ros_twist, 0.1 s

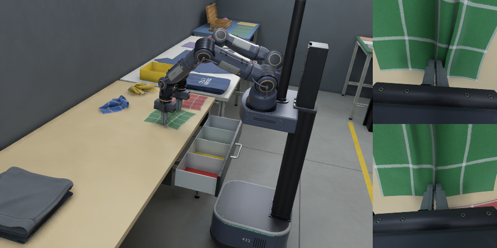R 539 40 813, 0 0 -100, 100 -5 0, 4. L 549 256 814, 1 0 -100, -100 5 -1, 2. Base. Camera -50 1929 1633, 25 -87 -42, -95 -31 8

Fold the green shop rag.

right_twist: {linear: {x: 0.003, y: 0.000, z: 0.000}, angular: {x: 0.00, y: 0.00, z: 0.00}}
right_gripper: {position: 0.000}
left_twist: {linear: {x: 0.000, y: 0.000, z: 0.000}, angular: {x: 0.00, y: 0.00, z: 0.00}}
left_gripper: {position: 0.000}
cmd_vel: {linear: {x: 0.000, y: 0.000}, angular: {z: 0.00}}
